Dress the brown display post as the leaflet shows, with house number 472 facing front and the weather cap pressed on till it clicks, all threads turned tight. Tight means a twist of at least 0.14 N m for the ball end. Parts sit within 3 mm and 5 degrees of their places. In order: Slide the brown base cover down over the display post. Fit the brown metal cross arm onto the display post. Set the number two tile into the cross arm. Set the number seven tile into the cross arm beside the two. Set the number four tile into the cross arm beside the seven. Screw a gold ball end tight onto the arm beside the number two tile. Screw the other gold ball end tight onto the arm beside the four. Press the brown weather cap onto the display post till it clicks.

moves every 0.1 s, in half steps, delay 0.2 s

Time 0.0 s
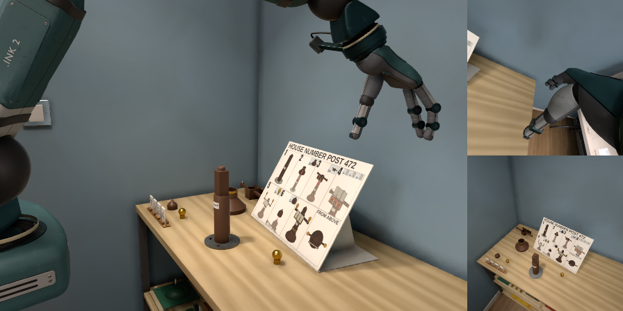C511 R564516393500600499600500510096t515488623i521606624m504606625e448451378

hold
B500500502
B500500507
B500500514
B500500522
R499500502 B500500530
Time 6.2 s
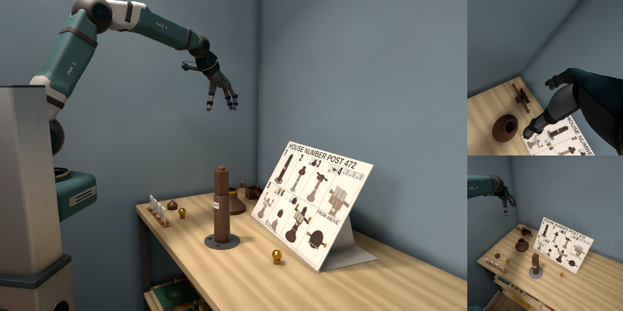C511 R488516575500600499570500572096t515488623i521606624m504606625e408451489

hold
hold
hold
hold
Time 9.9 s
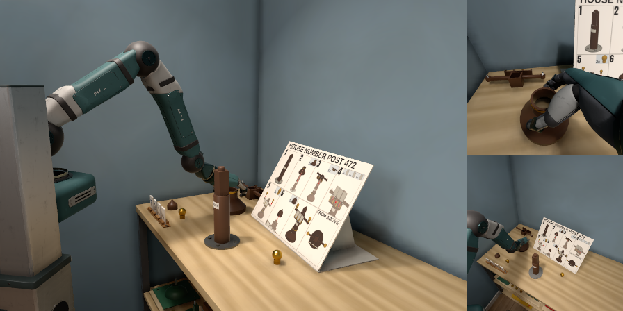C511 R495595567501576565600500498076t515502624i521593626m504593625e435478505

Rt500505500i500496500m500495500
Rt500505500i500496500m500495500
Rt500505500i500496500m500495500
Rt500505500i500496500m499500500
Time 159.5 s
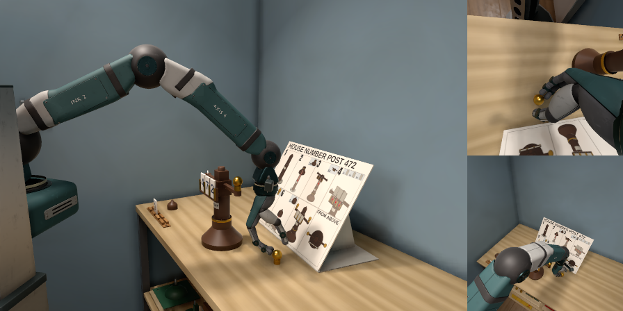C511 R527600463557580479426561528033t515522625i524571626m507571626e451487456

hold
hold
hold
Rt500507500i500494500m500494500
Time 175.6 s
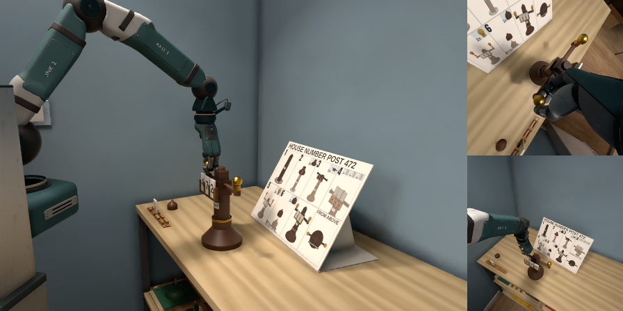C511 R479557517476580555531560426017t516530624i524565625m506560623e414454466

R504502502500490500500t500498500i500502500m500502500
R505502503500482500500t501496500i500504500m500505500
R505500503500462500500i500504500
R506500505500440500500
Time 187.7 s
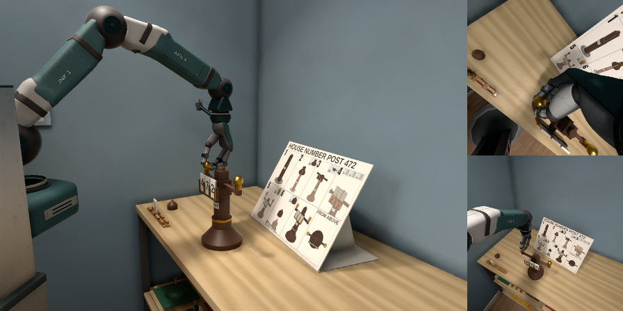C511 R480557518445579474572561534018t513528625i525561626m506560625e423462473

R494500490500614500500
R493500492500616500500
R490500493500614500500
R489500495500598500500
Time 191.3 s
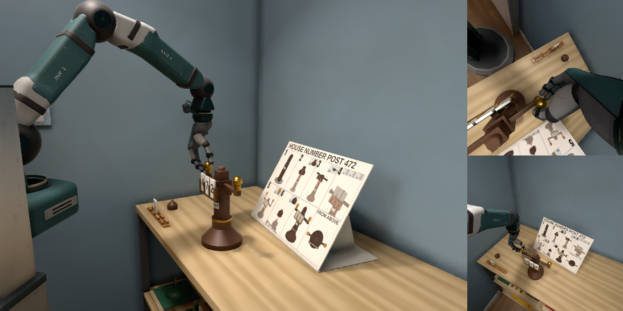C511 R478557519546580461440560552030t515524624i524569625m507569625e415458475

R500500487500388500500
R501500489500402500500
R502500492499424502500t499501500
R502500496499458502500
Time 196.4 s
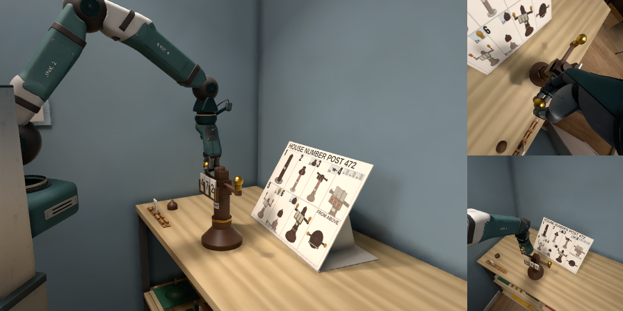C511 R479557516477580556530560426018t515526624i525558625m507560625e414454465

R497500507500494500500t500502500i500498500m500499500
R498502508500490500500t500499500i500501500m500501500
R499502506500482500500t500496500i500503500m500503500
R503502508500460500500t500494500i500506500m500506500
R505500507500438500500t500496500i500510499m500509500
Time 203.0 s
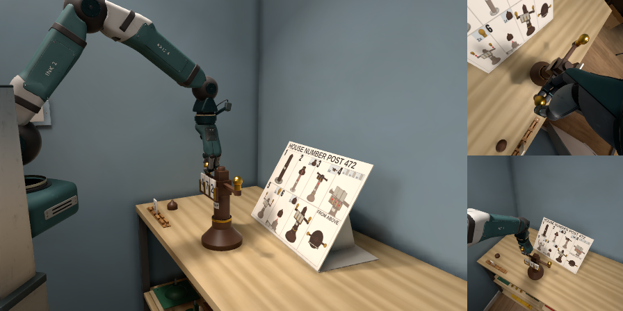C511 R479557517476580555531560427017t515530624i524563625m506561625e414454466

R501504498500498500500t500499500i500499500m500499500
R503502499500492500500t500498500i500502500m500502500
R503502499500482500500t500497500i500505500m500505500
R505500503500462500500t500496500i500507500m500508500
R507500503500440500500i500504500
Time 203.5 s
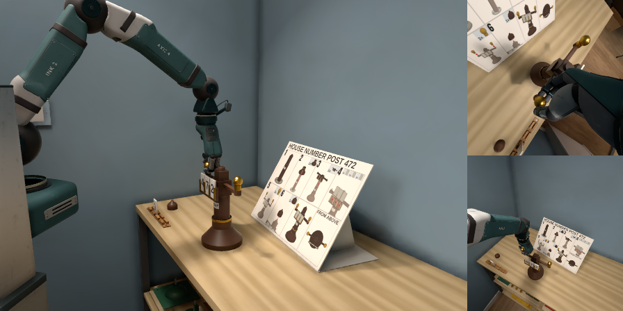C511 R479558517474580554534560428021t514527625i524564625m506562625e415454466

R508500506500414500500t501499500
R508500511500394500500
R507500512500386500500
R505500513500384500500
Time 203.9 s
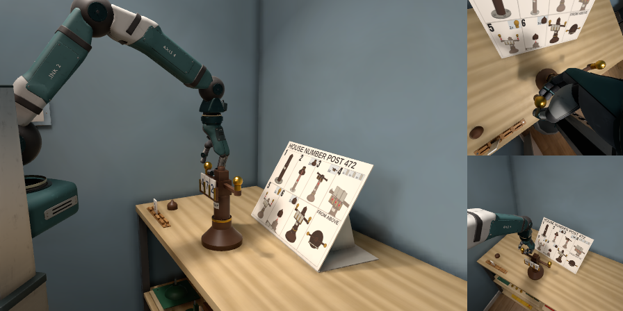C511 R480558517451580535565560453030t515524625i524569625m506569625e418456467

R500500513500384500500
R498500513500384500500
R496500513500384500500
R492500512500384500500
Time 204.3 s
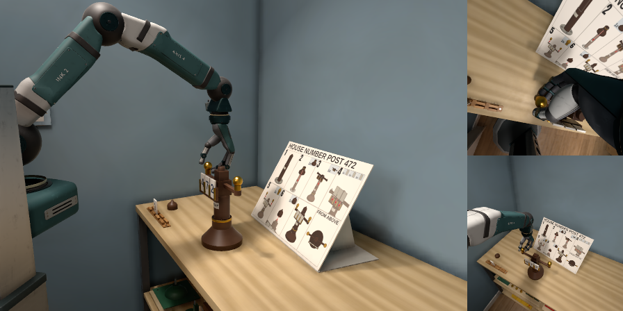C511 R480558518441580487578561517030t515524625i524569625m506569625e422461471

R491500509500384500500
R488500506500384500500
R487500505500384500500
R486500502500384500500
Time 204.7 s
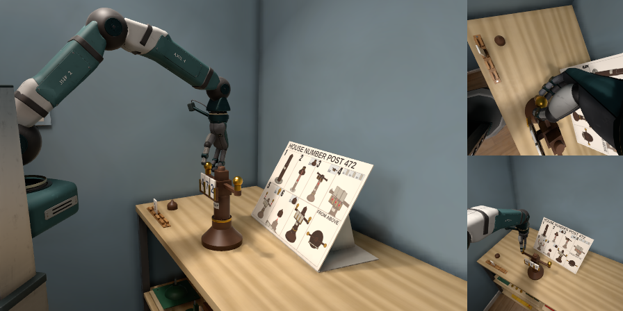C511 R480558519470580447539560570030t515524625i524569625m506569625e422463475

R487500500500384500500
R487500496500384500500
R487498494500384500500
R490498493500384500500
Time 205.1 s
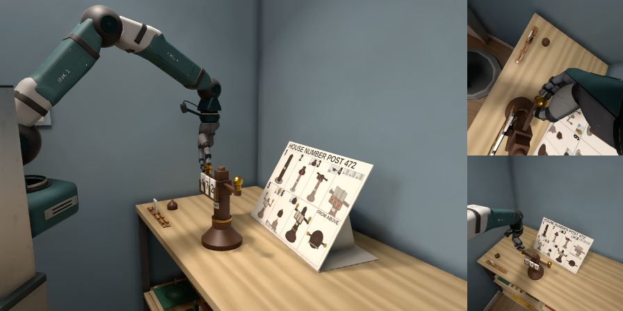C511 R479558519520580443474560576030t515524625i524569625m506569625e419461476

R492500489499384502500
R494500488499384502500
R497500488500384500500
R500500487500388500500
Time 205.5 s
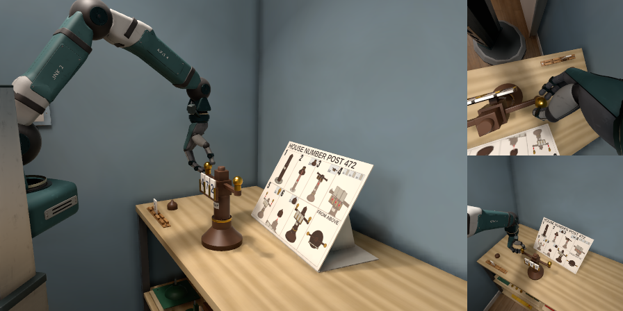C511 R478558518555580477426560531030t515524625i524569625m506569625e414457474

R502500487500404500500
R502500492499424502500
R502500496500456500500
R500500500500484500500
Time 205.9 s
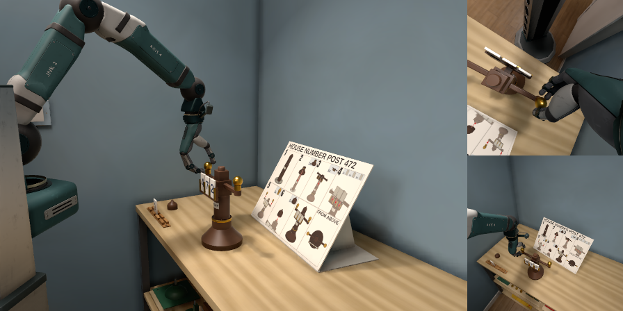C511 R478558518557580521425560473030t515524625i524569625m506569625e410454470

hold
hold
R502502501t500507500i500495500m501495500
R502504501500502500500
R502504501500504500500t500502500i500495500m500495500
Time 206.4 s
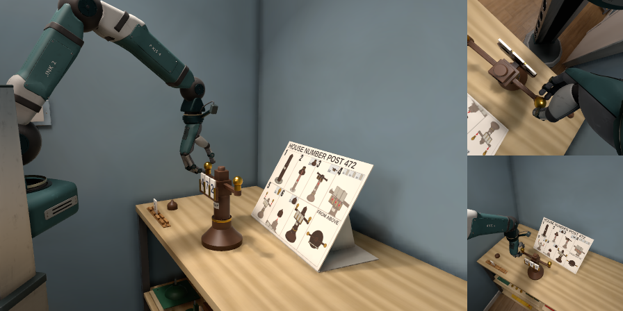C511 R478558518553580528429560463030t515524625i524569625m506569625e410453469

R500502500500504500500i500495500m499500500
R500500500500504500500i500495500
R500500500500506500500m500501500
R499500502500510500500t501513496i499496498m500494498
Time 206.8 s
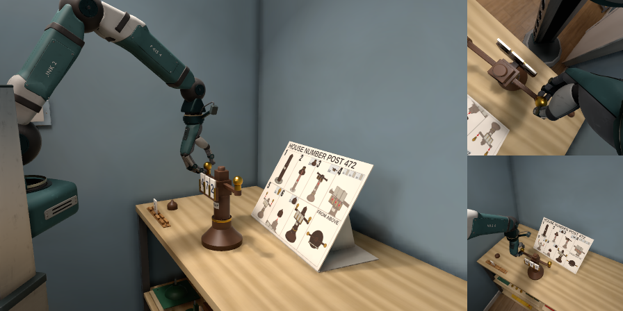C511 R478558518554580527428560464023t515526625i524563626m506565625e410453469

R501500503500518500500t502523493i498492497m500490497
R500500504500536500500t503529489i497488495m500487495
R500500504500558500500t503524492i498488496m500489496
R501500507500582500500t504526490i497487495m500487494
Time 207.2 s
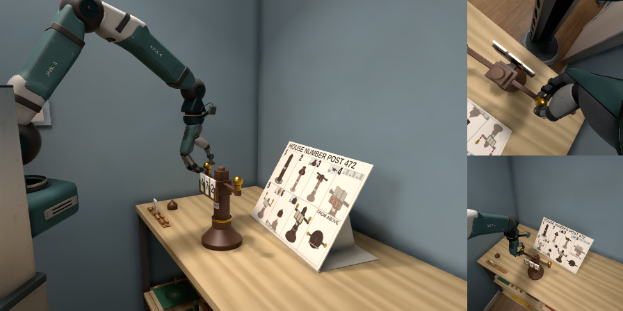C511 R478558518556580522426560470019t515529624i524562625m506564625e411454469

R502500510501600498500t504529489i497485495m500486494
R504502511501610498500i497485494
R505500509501612498500t504529488
R507500508501612498500
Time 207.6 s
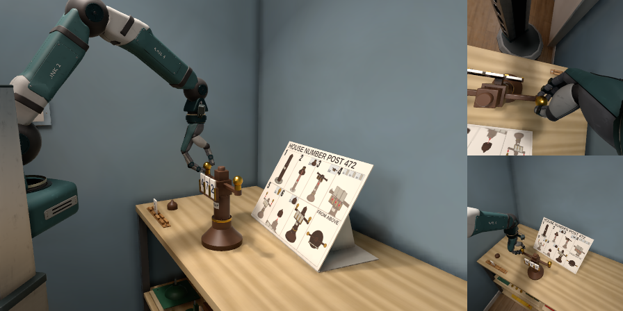C511 R478558518559580495420560505018t515530624i524562625m506564625e413456473

R510500507501612498500
R511498505500612500500
R510498503500608500500
R509498500501592498500
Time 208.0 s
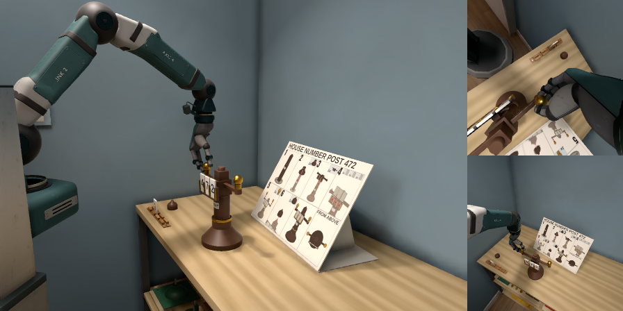C511 R479558519533580450455560566017t515531624i525562625m506564625e417460476

R505498498501572498500
R503498499500542500500
hold
Rt504521493i497487496m500488495
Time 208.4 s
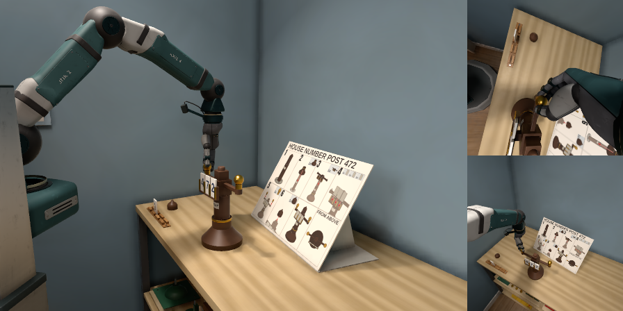C511 R479558518498580440502560580017t515531624i525563625m506564625e420462476

Rt503519494i497488496m500489495
hold
hold
R499498502
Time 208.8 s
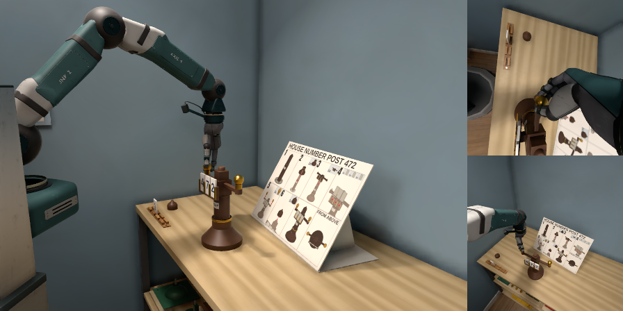C511 R479558518491580441512560579017t515530624i525562625m506564625e421462476

hold
R497498501
hold
Rt504522492i497488495
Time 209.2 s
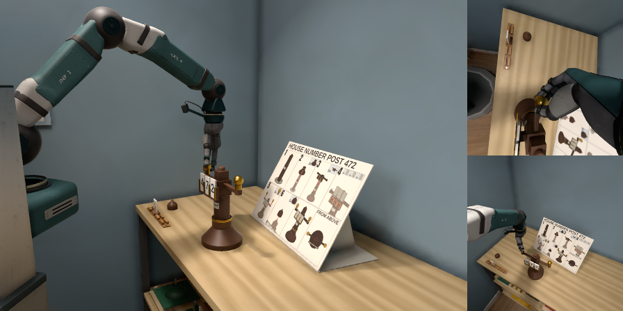C511 R479558519491580441512560579018t515530624i525562625m506564625e421462476

Rt504525491i497486495m499488495
R499498502500508500500t505529488i496484494m499486493
R502498501499524502500
R503498499499540502500m500488495
R504500500499550502500
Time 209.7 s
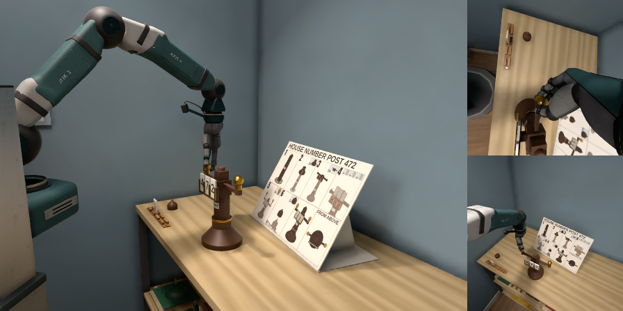C511 R479558518490580441513560579017t515530624i525562625m505562624e420462476

R505500498500554500500
R504500497500556500500
R504498497499552502500
R501498498499542502500
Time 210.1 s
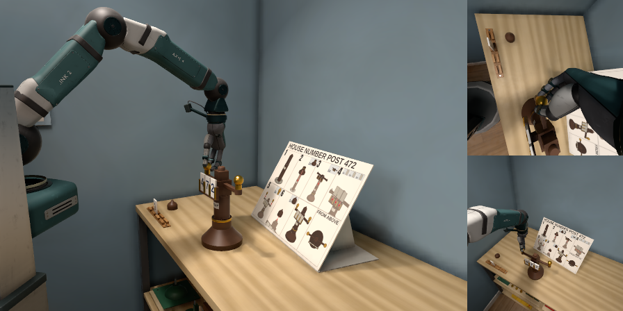C511 R479558518471580447538560570016t515531624i524563625m505562624e422463475

R501500498499530502500
hold
hold
hold
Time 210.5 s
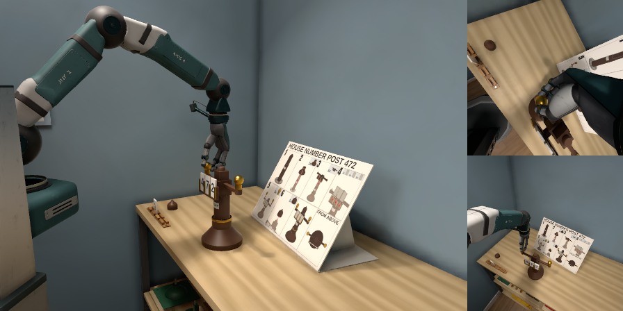C511 R479558518457580459558560555016t515531624i524563625m505562625e422462474

R500500500499516502500
R501498498499532502500t504527489i497482493m501488494
R501498498499544502500
R500500496499552502500
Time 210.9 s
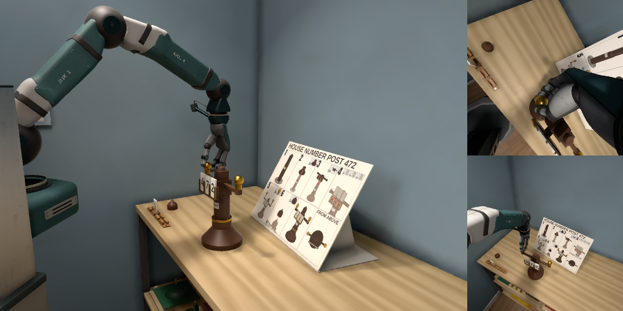C511 R479558518454580461561560552016t515531624i524563625m504562624e422462474

R500500496499556502500
R499500497499554502500
R499500497499546502500
R499500497499536502500
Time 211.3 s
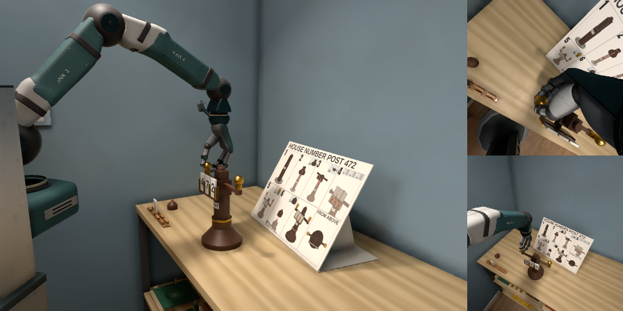C511 R479558518444580480575560527016t515531624i524563625m505562624e422461472

R498500499499522502500
hold
hold
R498500499499514502500
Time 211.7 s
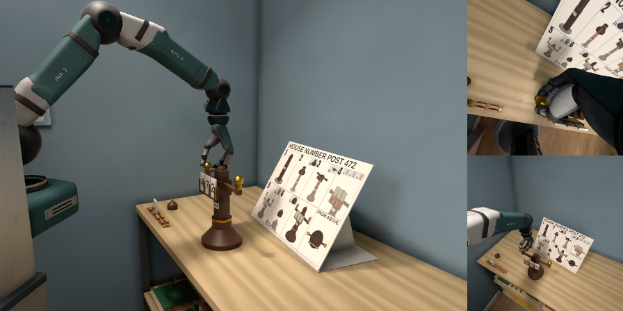C511 R479558518440580495580560507016t515531624i525562625m505562624e421460471

R498500499499532502500
R497500496499544502500
R497500496499550502500
R495500496499554502500
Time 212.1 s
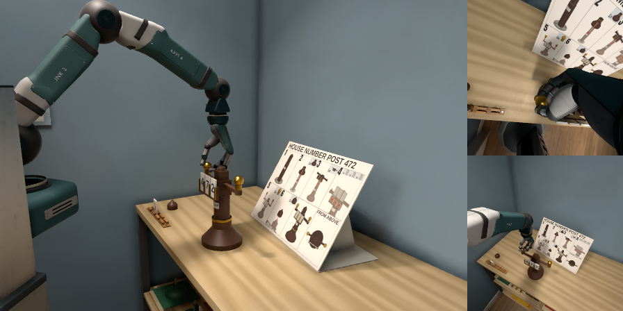C511 R479558518440580500580560501016t514531624i525562625m505563624e421459470

R495500496499554502500
R495502496499546502500
R495502497499536502500t511527490
R496502500499520502500
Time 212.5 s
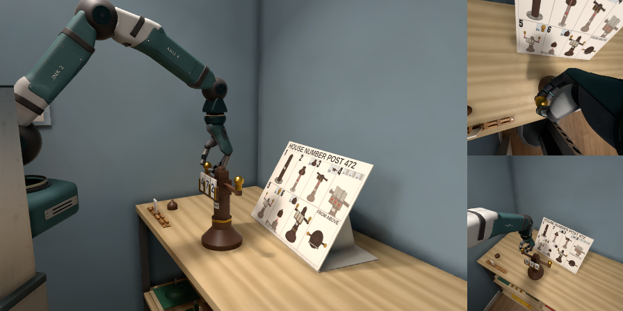C511 R479558518445580524574560469016t510531624i525561625m506564624e419458468

Rt514528489
hold
R497500501
R497500501499504502500t515529489
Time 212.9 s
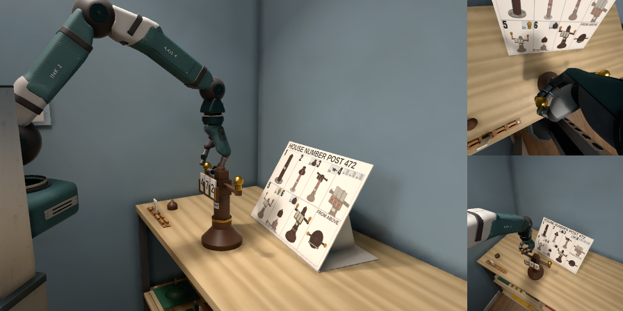C511 R479558518450580532568560458016t509531624i524560625m506564623e418457467

R496500500499514502500
R496502500498526504500
R494502499498536504500t516529488
R494502499499538502500
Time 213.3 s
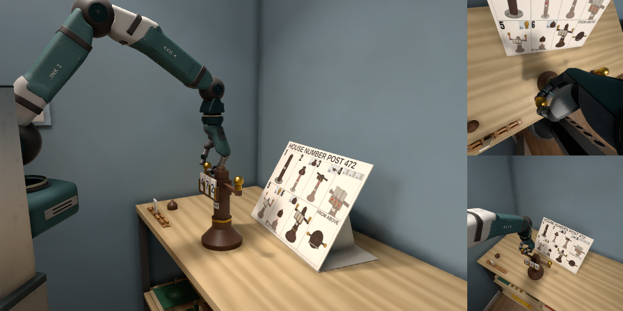C511 R479558518452580536566560454016t509531624i525560625m506564624e418457467

R494500499499534502500
R494500499499528502500t518529488i496484493
hold
Rt520529488m499484495
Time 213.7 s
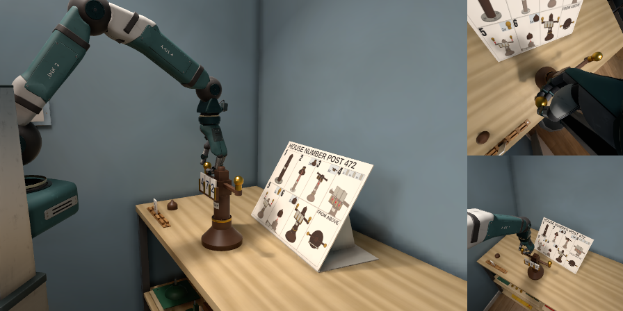C511 R479558517462580546553560440016t508531623i525560625m506564623e416455466

hold
Rt520529488
R499500502500500500500
hold
Ri495483492
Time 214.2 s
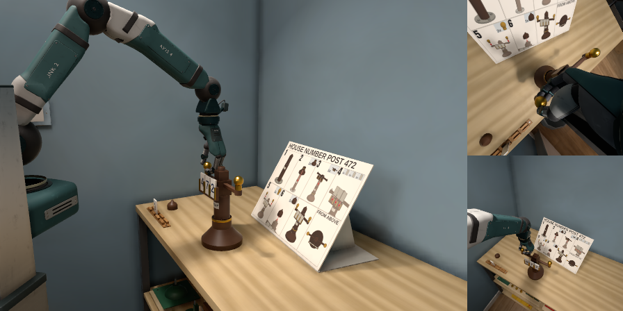C511 R479558517463580548550560438016t509531623i525560625m506564624e416455466

hold
Rt517526490i497485493m499488495
Rt508511497i500493498m500495498
Rt500499500i501500500m500503501
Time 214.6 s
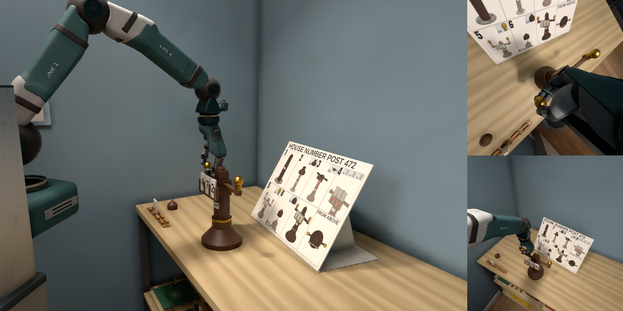C511 R479558517464580548551560438016t510531624i523561625m506563624e415455466

Rt499497500i500501500m501507501
Rt499495500i500503500m500508501
Rt503493500i500505500m500509501
Rt504495500i499506500m500506501
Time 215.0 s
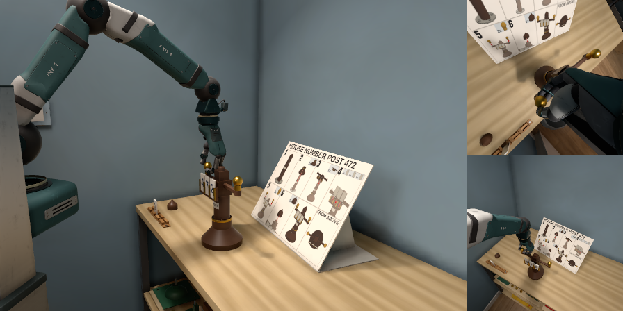C511 R479558517463580548550560438020t509529624i525564625m506564624e416455466

Rt504498501i499503500m500500501
hold
Rt502501500
hold
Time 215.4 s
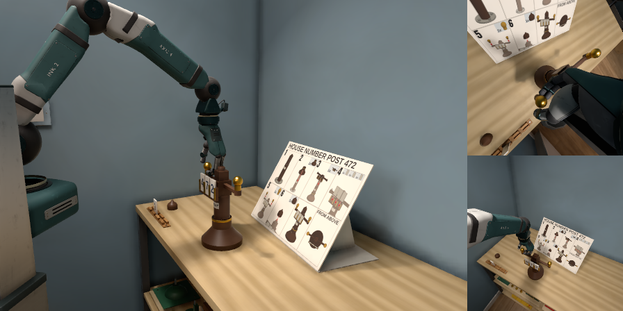C511 R479558517463580548550560438031t513524624i524569625m506570625e416455466

Rt501501500
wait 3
R501500498
R501500498499502502500
hold
hold
R502500501t500503500i500497500m500497500
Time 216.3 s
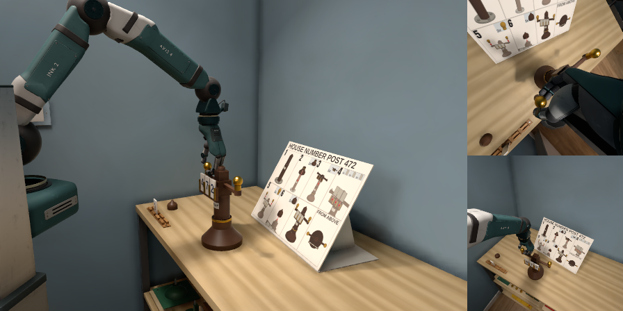C511 R479558517463580548550560437029t515525624i524569625m506569625e416455466

R503500504t500505500i500496500m500495500
Ri500496500m500495500
Rt500499500i500496500m500495500
Ri500496500m500500499
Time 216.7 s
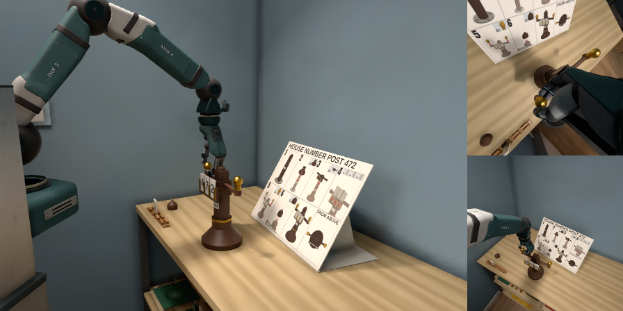C511 R479558517463580548549560437024t515527624i524567625m506566625e416456467

Ri500496500m500500499
R497500501i500496500
Rt501504500i500499500m500498500
Rt501508498i499498499m500496499
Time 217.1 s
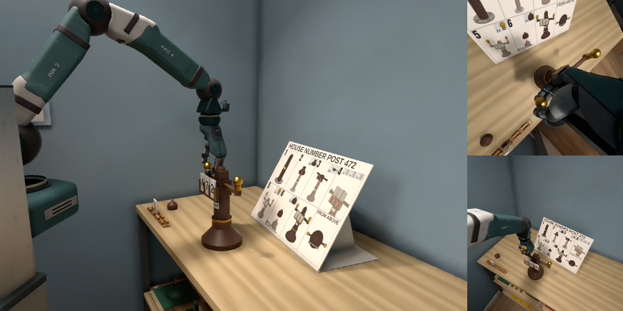C511 R480558517463580548549560437023t515526625i524563625m506565625e416456467

R498500499
Rm500495499
hold
hold
Rt500503499m500498499
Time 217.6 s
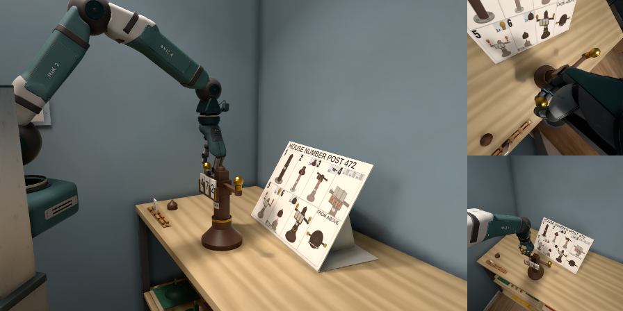C511 R479558517463580548549560437021t515528624i523562625m506565625e416455466

Rt500501500i500501500m500500499
Rt500498500i500502500m500503500
Rt500496500i500505500m500505500
Rt500489500i500513500m500510500
Rt500486500i500519500m500514500
Ri500514500
Rm500508500
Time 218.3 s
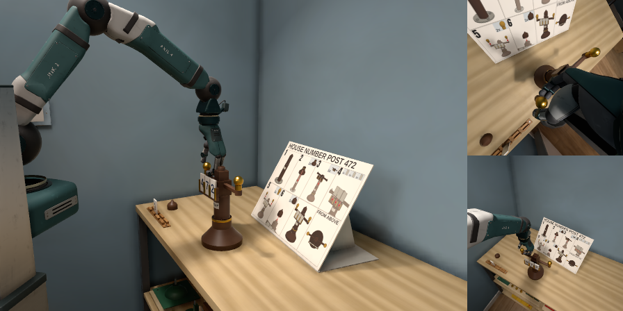C511 R479558517463580548549560437032t515523624i524568625m507571625e416455466

Rm500507500
Rm500507501
Rm500507501
Rm500508501
hold
Rm500509501
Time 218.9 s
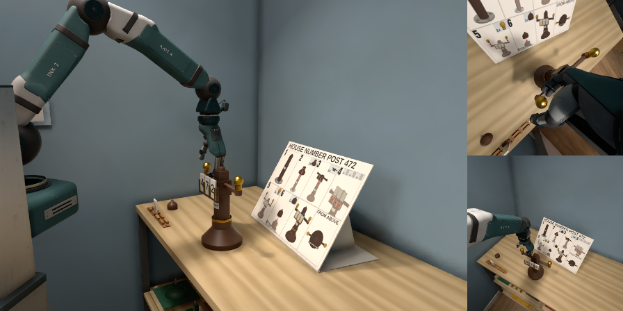C511 R479557517463580548549560437054t515512624i524582625m506579624e416455466

R500488500
R500464500
R498432504502490496500
R495404511505468489500m500497500
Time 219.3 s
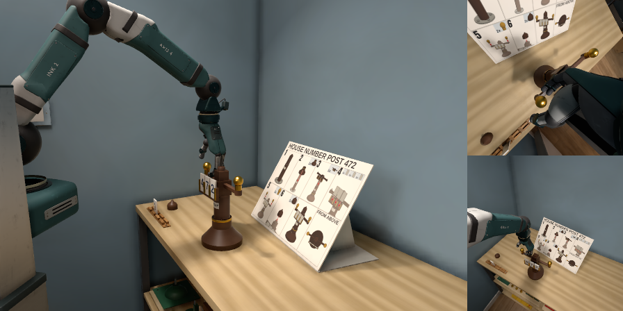C511 R479556517463580548549560437057t515511624i524582625m506586625e416455466

R484418528510444480500m500495500
R466470552510424474500
R451526574509416471500
R443564586508414470500m500499500
